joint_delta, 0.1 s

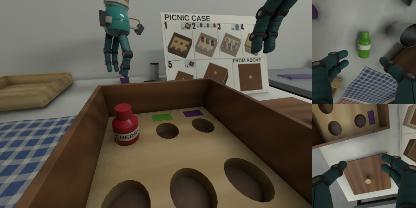R joints 106 80 -68 129 105 -90 74, 379 -199 980, 0 0 -100, 100 1 0, 73, tips 0 -46 146, 12 45 147, -12 45 146. L joints 104 44 -73 80 -87 98 -82, 541 114 909, -9 11 -99, -77 -64 0, 66, tips 0 42 146, 12 -42 147, -12 -41 147. Torso joints 427. Base. Head 0 30. Camera 193 0 986, 87 0 -50, 0 -100 0

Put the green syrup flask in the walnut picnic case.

R500500500500500500500501t500500500i500500500m500501500 L507425460395499551468498t500499500i500502500m500500500 B500500500
